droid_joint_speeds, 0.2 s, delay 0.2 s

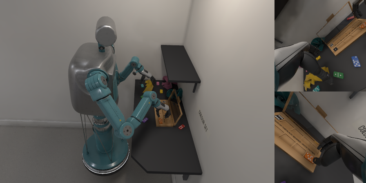R joints 36 29 -48 115 12 -88 53, 480 -133 75, 0 0 -100, 100 1 0, 33, tips 15 23 124, 21 71 125, 4 71 125. L joints 11 2 -20 144 -9 -111 14, 379 157 148, 0 0 -100, -100 0 0, 96, tips 15 12 123, 21 -106 124, 4 -106 125. Torso joints 308. Base. Camera 263 -989 961, 3 79 -61, 100 -1 3

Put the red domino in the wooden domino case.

[-0.04, 0.00, -0.05, 0.09, -0.04, -0.04, 0.03, 0.66, 0.000, 0.000, 0.000, 0.000, 0.000, 0.000, 0.000, 0.000, 0.000, 0.00, 0.00, 0.01, -0.01, 0.01, 0.01, 0.00, 0.00, 0.000, 0.000, 0.000, 0.000, 0.000, 0.000, 0.000, 0.000, 0.000, 0.000, 0.044, -0.001, -0.05]
